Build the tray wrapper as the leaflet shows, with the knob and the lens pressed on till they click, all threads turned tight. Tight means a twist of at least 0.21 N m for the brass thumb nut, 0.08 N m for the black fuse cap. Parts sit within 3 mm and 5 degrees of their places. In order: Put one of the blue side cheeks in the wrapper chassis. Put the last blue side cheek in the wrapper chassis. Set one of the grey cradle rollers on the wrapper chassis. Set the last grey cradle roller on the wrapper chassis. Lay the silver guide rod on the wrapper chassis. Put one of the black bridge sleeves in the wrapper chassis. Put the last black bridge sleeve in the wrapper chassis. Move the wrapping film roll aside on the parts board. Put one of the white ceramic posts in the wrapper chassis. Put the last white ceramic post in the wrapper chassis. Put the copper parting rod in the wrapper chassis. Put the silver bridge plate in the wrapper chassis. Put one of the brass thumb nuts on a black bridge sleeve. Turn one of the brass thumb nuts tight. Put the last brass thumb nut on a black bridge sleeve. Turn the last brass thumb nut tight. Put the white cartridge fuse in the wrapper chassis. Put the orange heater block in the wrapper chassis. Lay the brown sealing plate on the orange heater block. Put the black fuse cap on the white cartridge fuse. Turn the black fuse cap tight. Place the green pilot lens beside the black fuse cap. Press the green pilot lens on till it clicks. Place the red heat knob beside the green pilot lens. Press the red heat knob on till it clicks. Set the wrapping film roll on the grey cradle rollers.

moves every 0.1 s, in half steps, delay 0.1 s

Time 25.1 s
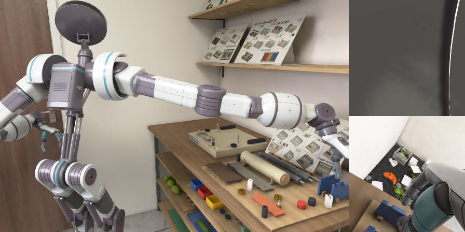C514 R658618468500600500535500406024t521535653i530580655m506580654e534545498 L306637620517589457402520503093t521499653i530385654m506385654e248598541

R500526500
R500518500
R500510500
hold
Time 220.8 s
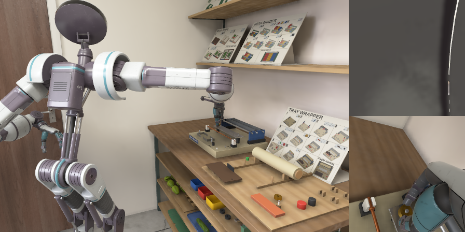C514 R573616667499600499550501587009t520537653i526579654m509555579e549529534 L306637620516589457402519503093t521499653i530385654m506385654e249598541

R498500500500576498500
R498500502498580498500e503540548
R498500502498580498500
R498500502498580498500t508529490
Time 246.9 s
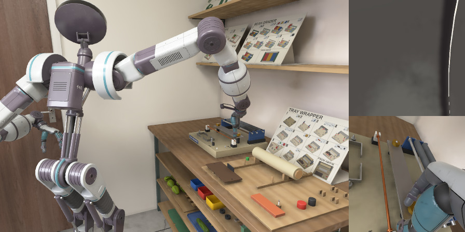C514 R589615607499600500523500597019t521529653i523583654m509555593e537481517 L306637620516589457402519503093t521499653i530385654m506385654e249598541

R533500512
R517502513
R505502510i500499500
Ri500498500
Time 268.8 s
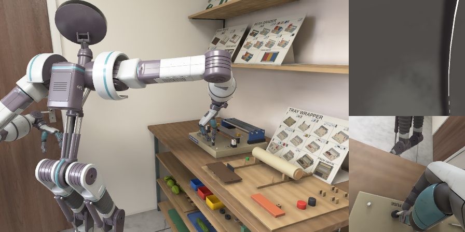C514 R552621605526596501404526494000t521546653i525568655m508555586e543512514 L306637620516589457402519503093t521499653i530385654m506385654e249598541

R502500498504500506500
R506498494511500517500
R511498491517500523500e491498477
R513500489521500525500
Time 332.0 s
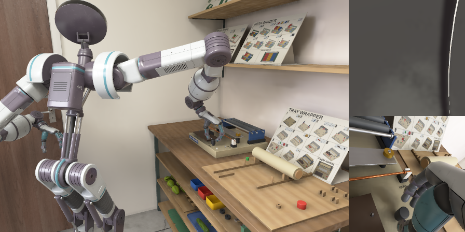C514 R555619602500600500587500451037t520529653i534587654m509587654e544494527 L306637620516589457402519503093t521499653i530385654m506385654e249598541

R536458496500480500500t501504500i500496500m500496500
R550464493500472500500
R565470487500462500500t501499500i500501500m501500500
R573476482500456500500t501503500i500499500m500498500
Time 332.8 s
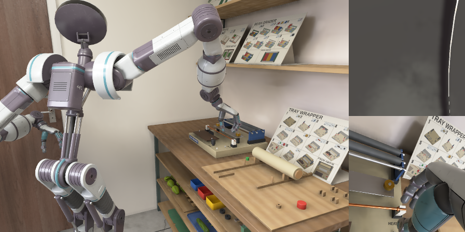C514 R578606596499600499600501497030t522532653i534583654m509582654e532467521 L306637620517589457402520503093t521499653i530385654m506385654e249598541

R567506454502454500500t500507498i500498499m500497499
R561510447502454500500t500496501i500501501m500502501
R551514441502454498500i500500501
R542520434502454498500
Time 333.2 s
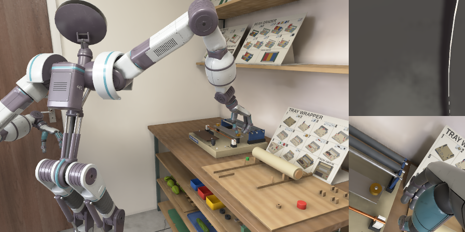C514 R592606587500600500595501532023t522538652i534582654m509580654e528463518 L306637620517589457402520503093t521499653i530385654m506385654e249598541

R524524431502454500500m500501500
R508530432500458500500
R497538446500466500500
R490546461500474500500
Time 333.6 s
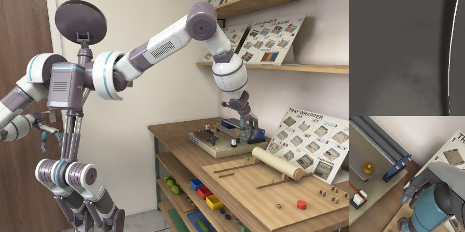C514 R598611573500600500579500562029t522533653i534582655m509582654e526469506 L306637620517589457402520503093t521499653i530385654m506385654e249598541

R491552477500484502500
R495556490500492502500
R498552496500498500500
R498544500
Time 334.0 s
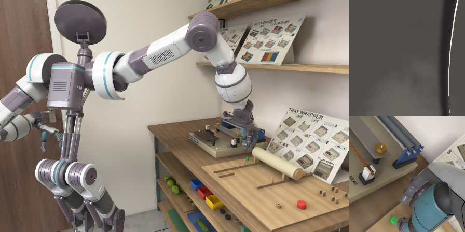C514 R596622567499600500569500572029t522533653i534582655m509582654e527480498 L306637620517589457402520503093t521499653i530385654m506385654e249598541

R500530500
R500518500
R500508500
hold
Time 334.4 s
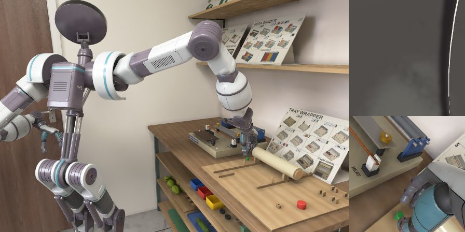C514 R596629567500600500569500572029t522533653i534582655m509583654e529487496 L306637620517589457402520503093t521499653i530385654m506385654e249598541

hold
R498502500
R498506498
R498512498
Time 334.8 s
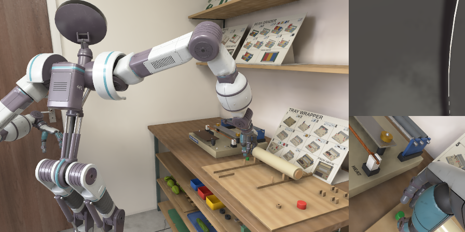C514 R596630567500600500570500572029t522533653i534582655m509583654e529488496 L306637620516589457402520503093t521499653i530385654m506385654e249598541

R500520500
R500526500
R500524500
R500516500
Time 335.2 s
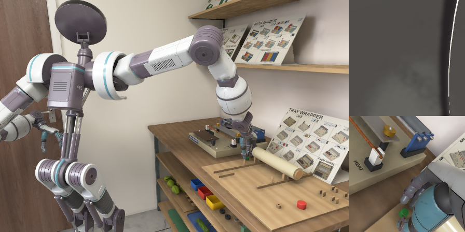C514 R596635566500600500570500572029t522533653i534582655m509583654e530492495 L306637620517589457402520503093t521499653i530385654m506385654e249598541

R500508500
R500502500
R500500500
Rt500503500i500497500m500498500
Rt500506500i500494500m500495500
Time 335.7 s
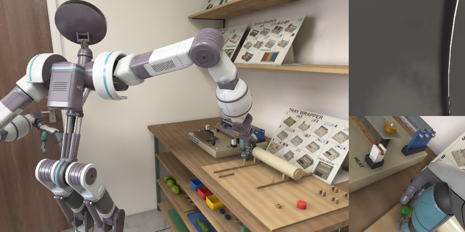C514 R596636566500600500570500572029t522533653i534582655m509582654e530494495 L306637620517589457402520503093t521499653i530385654m506385654e249598541

Ri500494500
Rt500506500i500493500m500495500
Rt500505500i500493500m500495500
Rt500505500i500493500m500495500
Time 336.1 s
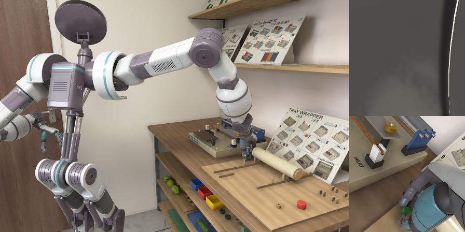C514 R596636566500600500570500572016t522540654i534575655m509577655e530494495 L306637620516589457402520503093t521499653i530385654m506385654e249598541

Rt500505500i500493500m500495500
Rt500501500m500495500
Rt500505498i499497498m500499499
Rt501510497i499496498m500497498
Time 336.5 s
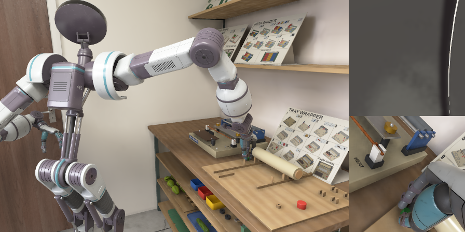C514 R596636567500600500570500572009t522542654i534569656m509573655e530494495 L306637620517589457402520503093t521499653i530385654m506385654e249598541

Rt501517495i499494497m500495497
hold
Ri498492497m499493497
Rm499492497
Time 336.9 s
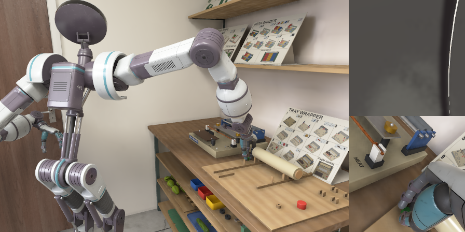C514 R596636566500600500570500572006t522544653i534569655m509573655e530494495 L306637620516589457402519503093t521499653i530385654m506385654e249598541

hold
hold
R500494500
R500486500
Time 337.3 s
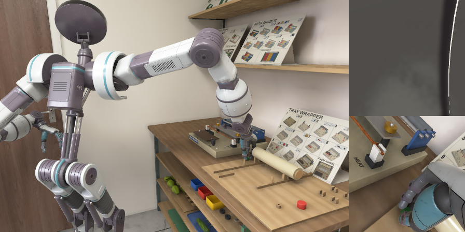C514 R596636567500600500570500572006t522544653i534569655m509573655e530494495 L306637620516589457402519503093t521499653i530385654m506385654e249598541

R500476500
R500466500
R500456500
R498452500
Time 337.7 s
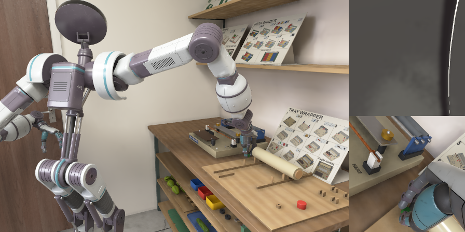C514 R596630567500600500570500572006t522544653i534569655m509573655e529489496 L306637620516589457402519503093t521499653i530385654m506385654e249598541

R498448500
R502448500
R504450502
R506452506
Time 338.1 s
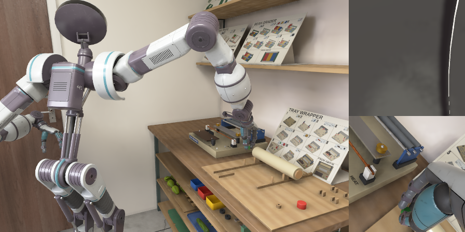C514 R596619567500600500570500572006t522544653i534569655m509573655e526479498 L306637620516589457402519503093t521499653i530385654m506385654e249598541

R505460520
R498470538
R481480551
R461486558
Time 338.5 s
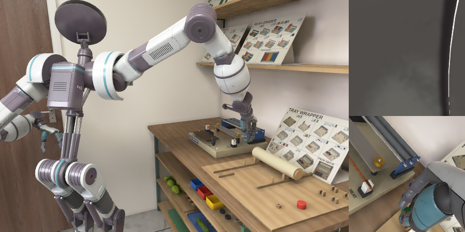C514 R596611572500600500570500572006t522544653i534569655m509573655e525470503 L306637620516589457402519503093t521499653i530385654m506385654e249598541

R431494554
R405500547e490486497
R392508534e489496485
R393516524500500502500e491510475
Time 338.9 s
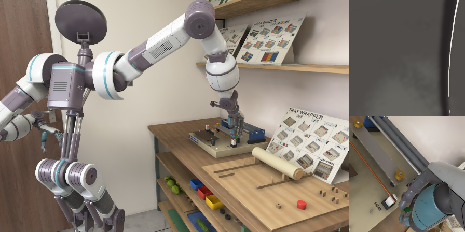C514 R579610584500600500570500572006t522544653i534569655m509573655e524467505 L306637620516589457402519503093t522499653i530385654m506385654e249598541

R407528515
R425540508
R448544503
R468542500
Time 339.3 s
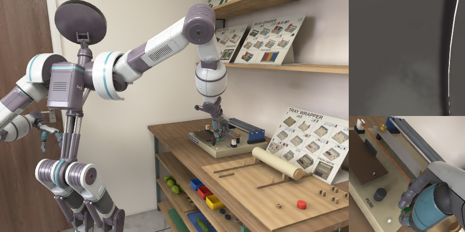C514 R560617587500600500570500572006t522544653i534569655m509573655e524472499 L306637620517589457402520503093t521499653i530385654m506385654e249598541

R486530499
R494520500
R500510500
hold
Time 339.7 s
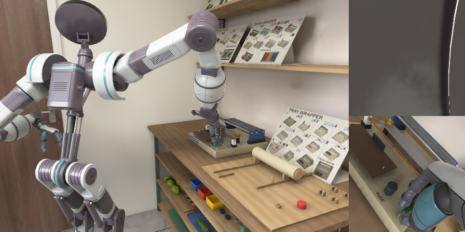C514 R557622586499600500570501572006t522544653i534569655m509573655e526479497 L306637620517589457402520503093t521499653i530385654m506385654e249598541

R500500500
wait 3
R500502500
R500506502
R498508502
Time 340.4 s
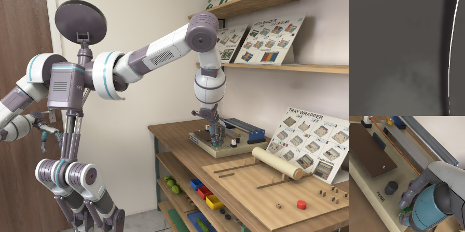C514 R557623586499600500570501572006t522544653i534569655m509573655e526479497 L306637620517589457402520503093t521499653i530385654m506385654e249598541

R500510500
R500508500
R500508500
R500508500
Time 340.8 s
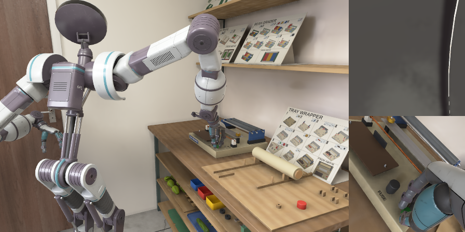C514 R557625587499600500570501572006t522544653i534569655m509573655e527481497 L306637620516589457402520503093t521499653i530385654m506385654e249598541

R500508500
R500508500
R500508500
hold
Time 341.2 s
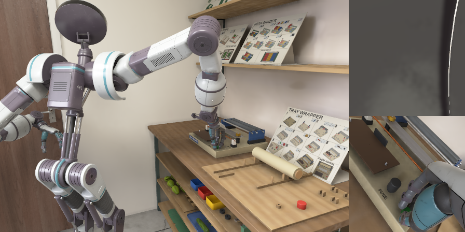C514 R557627587499600500570501572006t522544653i534569655m509573655e528483497 L306637620517589457402520503093t521499653i530385654m506385654e249598541

hold
Rt501511496i499495498m500494497
Rt500504499i500498499m500498499
R500502500t500499500i500501500m500501500
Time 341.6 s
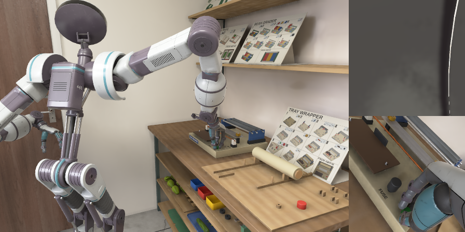C514 R557627587499600500570501572006t522544653i534568654m509572654e528483497 L306637620517589457402520503093t521499653i530385654m506385654e249598541

hold
Ri500501500m500501500
Rt500499500i500501500m500501500
Rt500497500i500503500m500503500
Rt500496500i499504500m500505500
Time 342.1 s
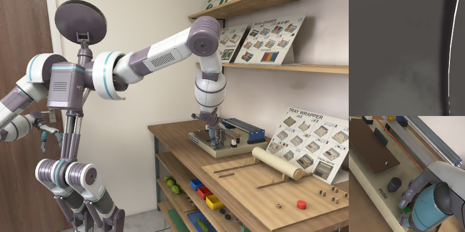C514 R557627587499600500570501572010t522542654i534570655m509574654e528483497 L306637620517589457402520503093t521499653i530385654m506385654e249598541

Ri499504500
Rt500499500i500504500m500501500
Rt500501500m500498500
R500490500
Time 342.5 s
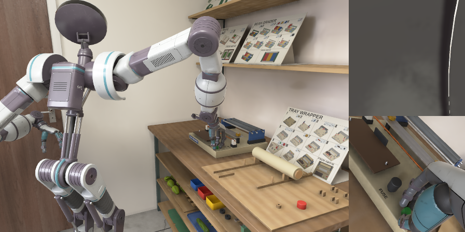C514 R557627587499600500570501572018t521538654i533575655m509579654e528483497 L306637620516589457402519503093t521499653i530385654m506385654e249598541

R500480498
R498476492
R499476484
R499486476500500498500
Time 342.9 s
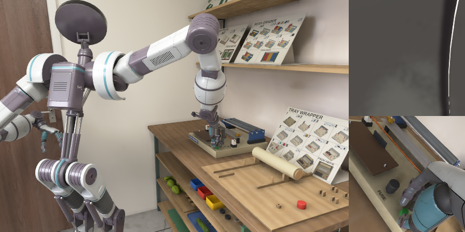C514 R557624586499600500570501572017t522539654i534576655m509576654e526480497 L306637620516589457402519503093t521499653i530385654m506385654e249598541

R499496476
R501504484
R500510494
R500512502
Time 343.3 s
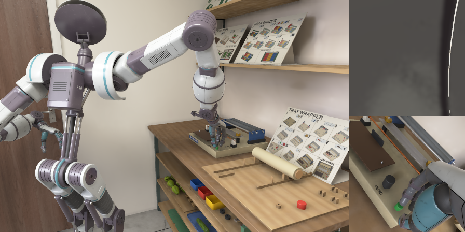C514 R557622581500600500570500572017t522539654i534576655m509576654e523478493 L306637620517589457402520503093t521499653i530385654m506385654e249598541

R502512502
R502514500
R500518500
R500520500
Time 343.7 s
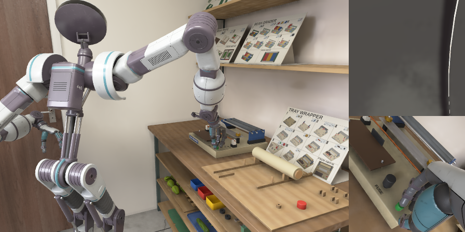C514 R557624582500600500570500572016t522539654i534574654m509576654e524480493 L306637620517589457402520503093t521499653i530385654m506385654e249598541

R502522500i500503501
Ri500504502
hold
Ri501507503
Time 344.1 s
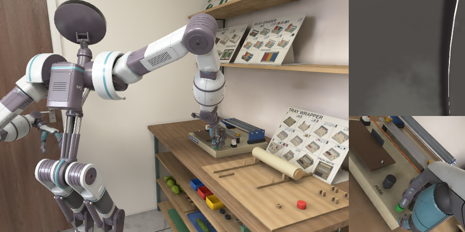C514 R557624583501600501570499572015t522539654i533572653m509576654e524482493 L306637620517589457402520503093t521499653i530385654m506385654e249598541

hold
R500520496i502508503
R500510496i502509503
R500500498i502510503
R502494500
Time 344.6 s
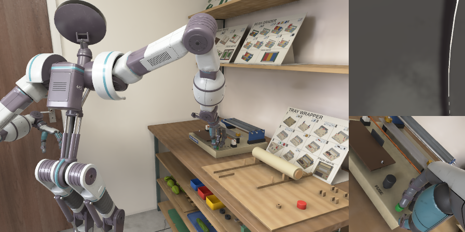C514 R557624582500600501570499572015t522539654i533574654m509576654e524481492 L306637620517589457402520503093t521499653i530385654m506385654e249598541

R502488500i501507502
R504478498i500498500
R508468494500502500500t500499500i499496499m500501500
R523462483500504500500t500496500i499499498m500505500
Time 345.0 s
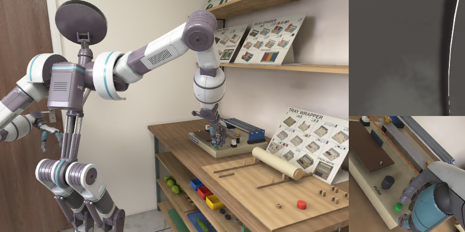C514 R558621582500600500570500572019t522539654i535582657m509576654e523477494 L307637620516589457402519503093t521499653i530385654m506385654e249598541

R542462472500504500500t500492500i499505499m500508500
R562468457500508500500t500490500i500509499m500510500
R575476442500510500500t500490500i500509500m500509500
R582482430500510500500
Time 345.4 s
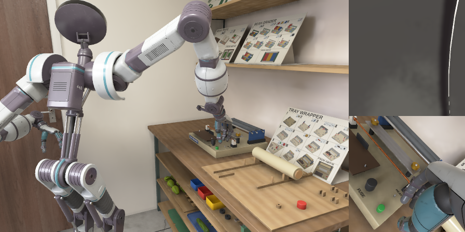C514 R566613576500600500573500569031t521533654i534584655m509584654e518470493 L306637620517589457402520503093t521499653i530385654m506385654e249598541

R582488422500512500500
R577492416500512500500
R573494412500512500500
R569496408500512500500
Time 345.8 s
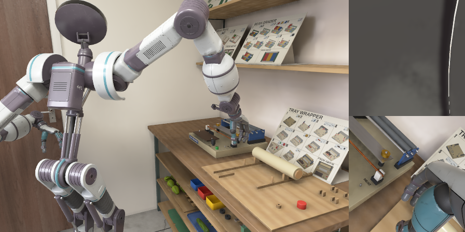C514 R584610560500600500578500563043t521526654i534589655m509590654e515467491 L306637620517589457402520503093t521499653i530385654m506385654e249598541

R565498403498512500500
R563500401498512498500
R559500401500512498500
R554500399500512500500
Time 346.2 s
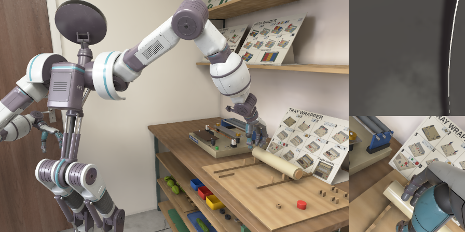C514 R598610539500600500583500555043t521526654i534590655m509590654e514469488 L306637620517589457402520503093t521499653i530385654m506385654e249598541

R550500395498512500500
R546502394498512498500e493524476
R542502394500512498500e492528472
R536502390500512500500e493526476
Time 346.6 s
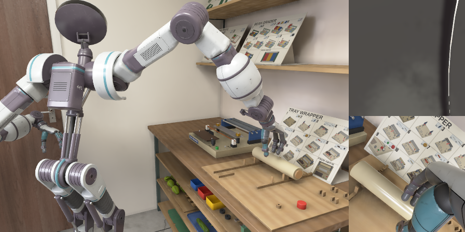C514 R609610516500600500588500548043t521526654i534590655m509590654e513473484 L306637620517589457402520503093t521499653i530385654m506385654e249598541

R532504388498512500500
R526508389498512500500
R522514391498512498500
R516522393498512498500
